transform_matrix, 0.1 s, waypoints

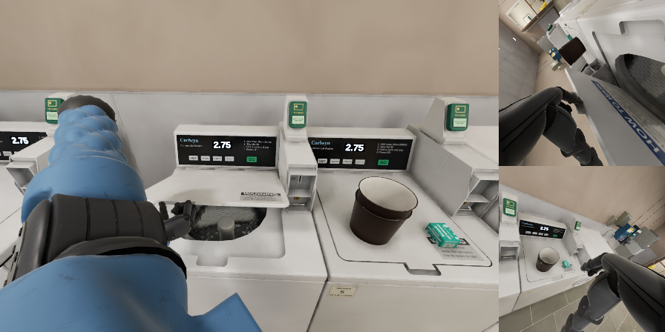R 362 57 620, 0 0 -100, 100 0 0, 96, tips 17 -13 122, 29 106 124, 6 107 125, -18 107 121. L 185 538 203, 56 83 1, -83 56 1, 71, tips 17 13 122, 29 -105 124, 6 -44 75, -13 -40 67. Camera 75 74 635, 49 67 -56, 80 -59 0
right matrix: 0.000 1.000 -0.002 0.362 1.000 0.000 -0.003 0.057 -0.003 -0.002 -1.000 0.620; gripper: 0.096; thumb: 0.017 -0.013 0.122; index: 0.029 0.106 0.124; middle: 0.006 0.107 0.125; ring: -0.018 0.107 0.121
left matrix: -0.005 -0.831 0.556 0.185 0.015 0.556 0.831 0.538 -1.000 0.012 0.009 0.203; gripper: 0.071; thumb: 0.017 0.013 0.122; index: 0.029 -0.105 0.124; middle: 0.006 -0.044 0.075; ring: -0.013 -0.040 0.067

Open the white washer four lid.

right matrix: 0.000 1.000 -0.001 0.362 1.000 0.000 -0.001 0.057 -0.001 -0.001 -1.000 0.621
left matrix: 0.032 -0.834 0.550 0.202 0.023 0.551 0.834 0.556 -0.999 -0.014 0.037 0.252; gripper: 0.070; thumb: 0.017 0.014 0.122; index: 0.029 -0.104 0.124; middle: 0.006 -0.044 0.076
